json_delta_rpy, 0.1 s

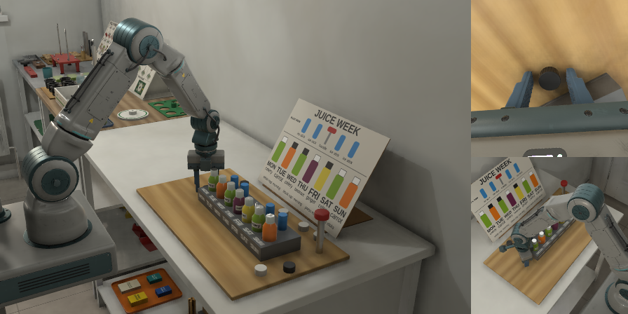R 528 105 865, 1 0 -100, 87 -49 1, 46. Base. Camera -107 -1207 1576, 45 80 -38, 87 -49 1

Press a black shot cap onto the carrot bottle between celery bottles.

{"arm": {"position": {"x": -0.1, "y": 0.0, "z": -0.4}, "grip": 0.05}}
